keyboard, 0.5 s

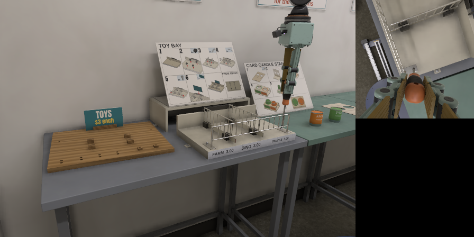R 439 198 1023, -1 100 0, 3 0 100, 31. Base. Camera 411, 0 31 95, 100 0 0

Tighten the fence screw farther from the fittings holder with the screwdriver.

> d3 e44 x9
